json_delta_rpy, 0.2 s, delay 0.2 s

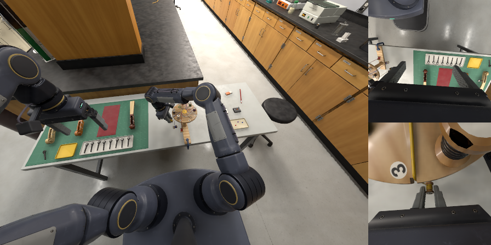R 524 9 51, -13 -31 -94, -92 38 0, 19. L 302 281 376, 0 0 -100, 0 100 0, 110. Camera 42 -10 731, 55 -9 -83, -16 -99 0

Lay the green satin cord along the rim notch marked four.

{"right": {"position": {"x": 0.0, "y": -0.4, "z": 0.3}, "grip": 0.32}}
